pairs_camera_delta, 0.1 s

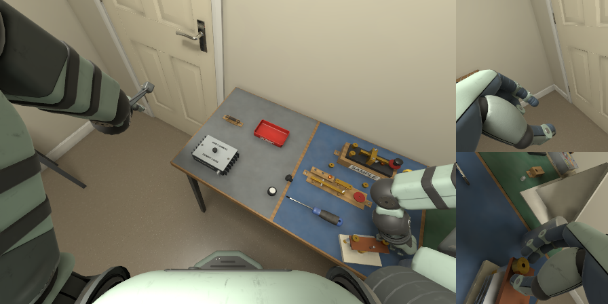R 478 270 611, 1 52 85, 93 32 -20, 25, tips 12 21 104, 20 58 105, 5 58 105, -8 34 55. L -263 -136 574, 19 -1 98, 81 57 -15, 18, tips 13 -18 105, 13 -61 106, 6 -37 62, -9 -34 55. Base. Head 0 58. Camera 746, 0 -53 -85

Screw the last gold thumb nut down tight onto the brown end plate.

R: position x=+1 y=+0 z=+3 rotation rx=+0.0 ry=+0.0 rz=+0.1 grip=-7 thumb thumb_x=+0 thumb_y=+1 thumb_z=+0 index index_x=+0 index_y=-1 index_z=+0 middle middle_x=+0 middle_y=-2 middle_z=+0 ring ring_x=+0 ring_y=+0 ring_z=+1 | L: position x=+0 y=+0 z=+0 grip=+1 thumb thumb_x=+0 thumb_y=+0 thumb_z=+0 index index_x=+0 index_y=-1 index_z=+0 middle middle_x=+0 middle_y=+0 middle_z=+0 ring ring_x=+0 ring_y=+0 ring_z=+0 | base forward=+0 left=+0 turn_left=+0.0 | head pan=-0.1 tilt=-0.1
